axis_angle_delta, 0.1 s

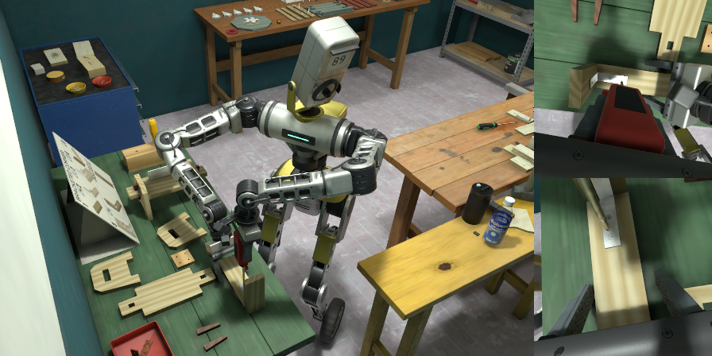R 467 -44 840, 28 46 -84, 85 -52 0, 78. L 500 14 1006, 6 -6 -100, -63 -78 0, 42. Base. Camera 1267 475 1988, -70 -35 -63, -46 89 1

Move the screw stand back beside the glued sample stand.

right position: 0.0 0.0 -0.1
left position: 0.0 0.0 1.9; rotation: -0.50 -0.27 0.82 0.1; gripper: 3.2
base: 0.0 0.0 0.0
